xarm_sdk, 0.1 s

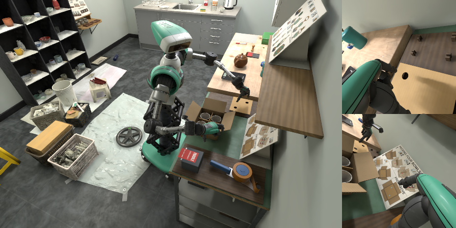R 420 -473 1089, 29 20 -94, 74 58 35, 96, tips 15 -12 123, 24 105 125, 6 106 125, -10 40 66, -21 39 60. L 657 99 939, -1 1 -100, -78 -63 1, 72, tips 15 12 123, 15 -106 124, 6 -44 74, -10 -41 66, -22 -39 59. Base. Camera 360 -1239 1930, -17 72 -67, 98 20 -4
right.set_servo_cartesian([419.8, -473.5, 1088.8, 159.7, 1.2, 127.7])
right.set_gripper_position(850)
right.move_thumb(15.1, -12.3, 122.8)
right.move_index(24.2, 105.1, 124.5)
right.move_middle(6.5, 106.4, 125.2)
right.move_ring(-9.6, 40.1, 66.0)
right.move_little(-21.4, 39.0, 59.8)
left.set_servo_cartesian([657.0, 99.4, 938.5, 179.6, 0.7, -51.1])
left.set_gripper_position(637)
left.move_thumb(15.0, 12.4, 122.9)
left.move_index(15.1, -105.5, 123.7)
left.move_middle(6.1, -43.6, 74.1)
left.move_ring(-10.3, -40.6, 65.7)
left.move_little(-21.7, -38.7, 59.2)
base.move(0.0, 0.0, 0.0)

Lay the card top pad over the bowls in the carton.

right.set_servo_cartesian([419.9, -473.4, 1087.7, 159.5, 1.3, 127.8])
right.move_thumb(14.9, -12.2, 122.7)
right.move_index(24.1, 105.3, 124.6)
right.move_middle(6.4, 106.6, 124.9)
right.move_ring(-9.6, 40.1, 66.1)
right.move_little(-21.0, 39.1, 59.2)
left.set_servo_cartesian([658.9, 99.1, 902.0, 179.6, 0.0, -51.4])
left.move_thumb(15.1, 12.5, 123.0)
left.move_index(15.2, -104.8, 123.9)
left.move_middle(6.1, -43.6, 74.2)
left.move_ring(-10.3, -40.7, 65.8)
left.move_little(-21.4, -38.6, 59.1)
